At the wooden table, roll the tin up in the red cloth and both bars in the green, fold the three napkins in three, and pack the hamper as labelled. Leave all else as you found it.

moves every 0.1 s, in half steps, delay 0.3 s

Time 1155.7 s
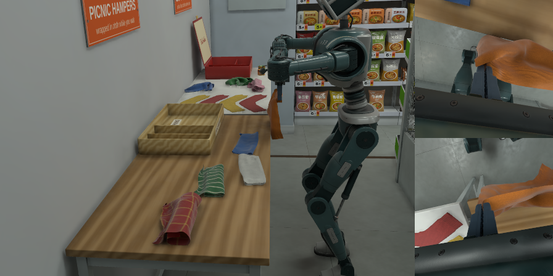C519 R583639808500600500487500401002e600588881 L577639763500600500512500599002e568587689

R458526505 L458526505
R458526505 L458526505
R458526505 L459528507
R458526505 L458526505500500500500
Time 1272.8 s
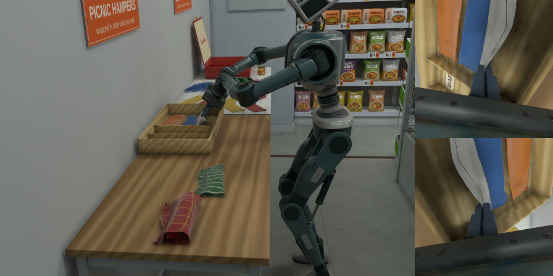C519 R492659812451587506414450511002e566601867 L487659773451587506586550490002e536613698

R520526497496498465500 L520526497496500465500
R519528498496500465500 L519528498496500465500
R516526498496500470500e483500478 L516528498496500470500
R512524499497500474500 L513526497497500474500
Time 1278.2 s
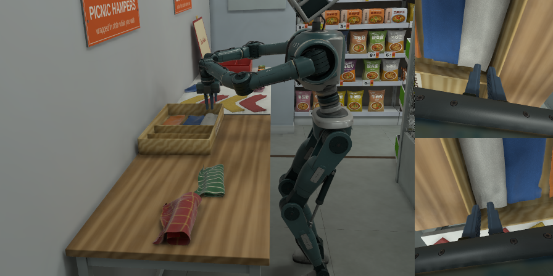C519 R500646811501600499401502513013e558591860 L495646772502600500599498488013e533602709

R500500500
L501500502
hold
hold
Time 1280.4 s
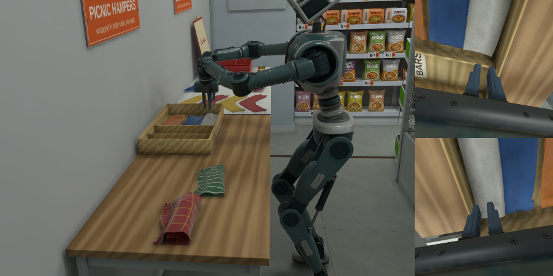C519 R497644798500600500401500513013e555591846 L492644758501600500599499488013e530601695

B502528499
B501530500
B502531500
B502532499
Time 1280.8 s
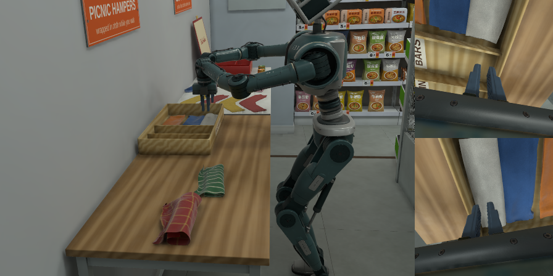C519 R495645787500600500401500513013e554591836 L490644748501600500599499488013e528601685

B502533499
B502534499
B502536500
B502537500
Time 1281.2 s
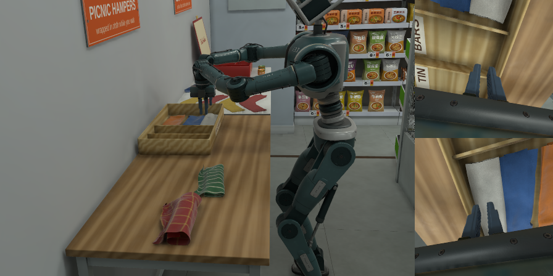C519 R493645774500600500401500513013e551591822 L488644735501600500599499487013e526601672

B502538499
B503539499
B503540499
B502540499
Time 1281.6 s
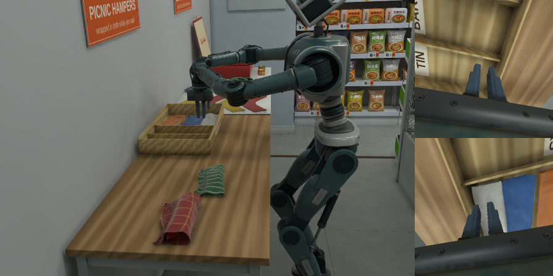C519 R490644759500600500401500513013e549591807 L485644720501600500599499487013e523601657

B502541499
B502541499
B503541500
B503542499
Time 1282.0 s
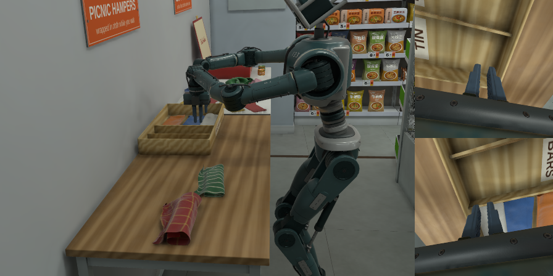C519 R488644743500600500401500514013e546591791 L482644704501600500599499487013e520601640

B503542499
B502542499
B502542500
B503543499
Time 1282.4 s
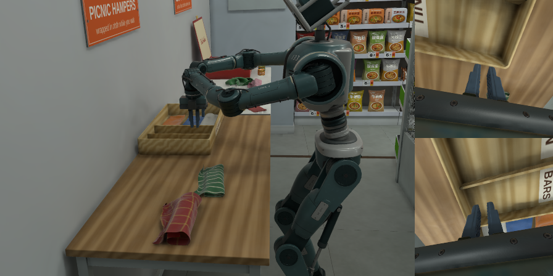C519 R485644726500600500401500514013e543591774 L479644687501600500599499487013e517601623

B503542499
B503542499
B502541499
B502541499
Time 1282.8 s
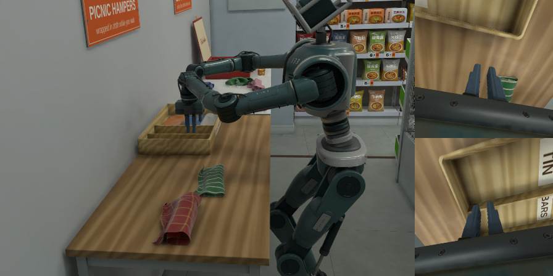C519 R481644709500600500401500514013e540590756 L476644670501600500599499486013e513601606

B502541499
B503541500
B503539500
B502538499
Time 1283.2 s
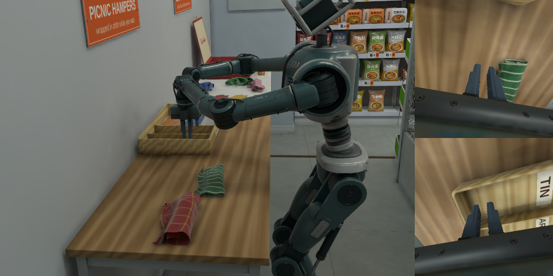C519 R479644692500600500401500514013e538590740 L473644653501600500599499486013e510601589

B502537499
B502536499
B502535500
B502534499
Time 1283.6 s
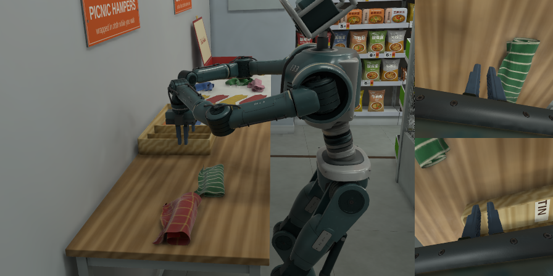C519 R475644674500600500401500514013e535591724 L470644635501600500599499486013e507601574

B502533499
B502531499
B502530500
B502528500
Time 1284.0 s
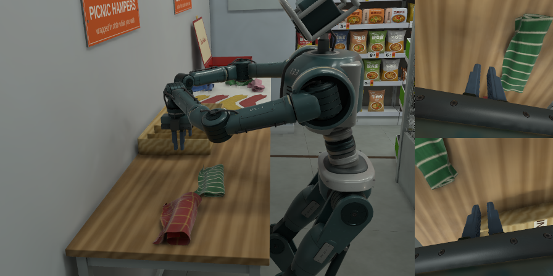C519 R473644662500600500401500515013e532590710 L467644623501600500599499486013e504601560

B502527500
B501525499
B501524499
B501522499
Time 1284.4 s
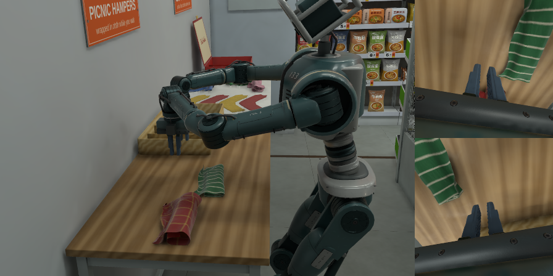C519 R471644651500600500401500515013e530590698 L465644611501600500599499486013e502601548

B502520500
B501518500
B501516500
B501514500
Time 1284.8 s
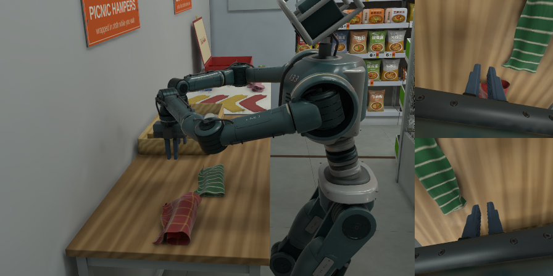C519 R469644642500600500401500515013e528590689 L463644602501600500599499486013e500601539

B501513500
B501511500
B500509499
B500507499
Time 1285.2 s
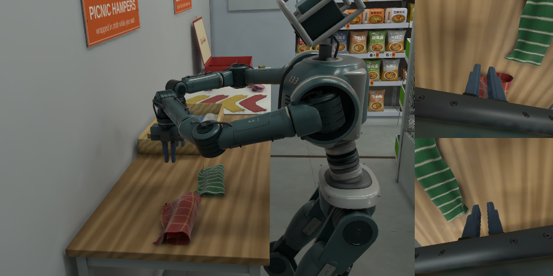C519 R468644636500600500401500515013e527590683 L462644596501600500599499486013e499601533

B500505500
hold
hold
hold
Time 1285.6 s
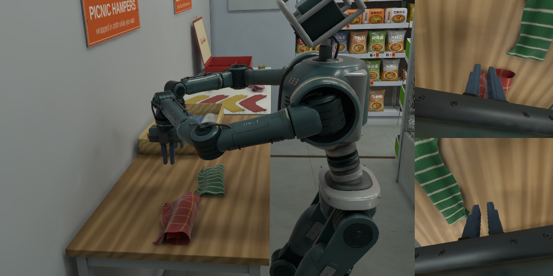C519 R468644633500600500401500515013e527590680 L462644593501600500599499485013e498601530

hold
hold
R512506496500498500540 L505504483500500500540
R525514490500496500540 L511510463500500500540
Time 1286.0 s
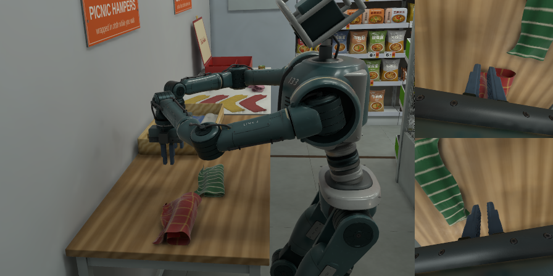C519 R467644633500600500401500515013e527590680 L462644593501600500599499486013e498601530

R540522486500496500540 L518516442500498500540
R549526482500494500540 L521520430500498500540
R555530479500492500540 L523522423500500500540
R554530478500492500540 L523522423500500500540
